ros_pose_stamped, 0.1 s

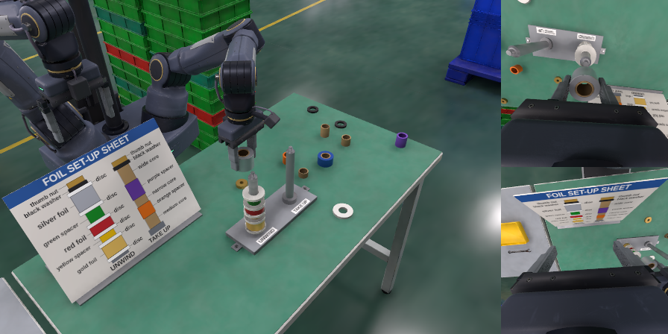R 372 -246 1215, 0 0 -100, 0 100 0, 110. L 560 28 1047, 0 0 -100, 5 -100 0, 51. Base. Camera 1154 -540 1699, -55 54 -64, 73 68 -4
right_pose: {position: {x: 0.3715, y: -0.2462, z: 1.2146}, orientation: {x: -0.001, y: -1.000, z: -0.001, w: 0.000}}
right_gripper: {position: 0.1100}
left_pose: {position: {x: 0.5600, y: 0.0278, z: 1.0468}, orientation: {x: 1.000, y: 0.023, z: -0.001, w: 0.001}}
left_gripper: {position: 0.0514}
base: {forward: 0.0000, left: 0.0000, turn_left: 0.000}

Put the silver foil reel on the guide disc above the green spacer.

right_pose: {position: {x: 0.3717, y: -0.2462, z: 1.2145}, orientation: {x: -0.001, y: -1.000, z: 0.000, w: 0.000}}
left_pose: {position: {x: 0.5803, y: 0.0290, z: 1.0426}, orientation: {x: 1.000, y: 0.023, z: -0.001, w: 0.002}}
left_gripper: {position: 0.0416}
base: {forward: 0.0001, left: 0.0000, turn_left: 0.000}
